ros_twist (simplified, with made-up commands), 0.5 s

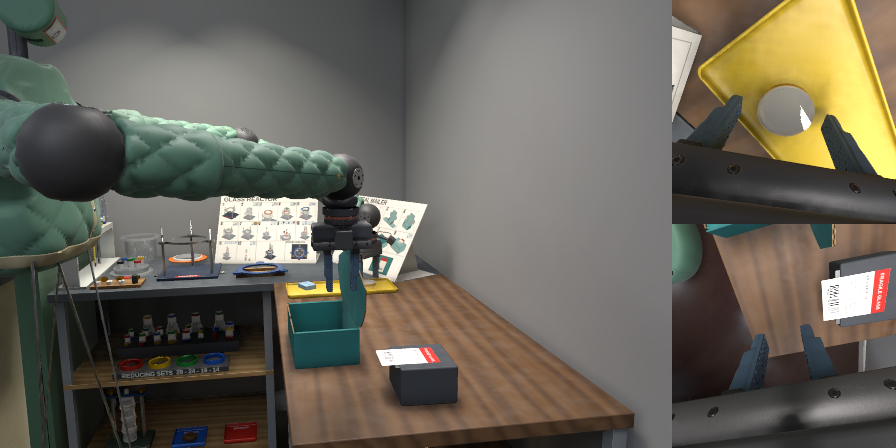R 782 -229 223, -1 0 -100, 99 16 -1, 36. L 867 564 34, 0 0 -100, -59 -81 0, 85. Base. Camera 790 -1261 503, -2 99 -15, 100 1 -2

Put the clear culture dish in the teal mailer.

right_twist: {linear: {x: -0.001, y: 0.000, z: 0.001}, angular: {x: 0.00, y: 0.00, z: 0.00}}
right_gripper: {position: 0.036}
left_twist: {linear: {x: -0.001, y: 0.000, z: -0.026}, angular: {x: 0.00, y: 0.00, z: 0.00}}
left_gripper: {position: 0.085}
cmd_vel: {linear: {x: 0.000, y: 0.000}, angular: {z: 0.000}}
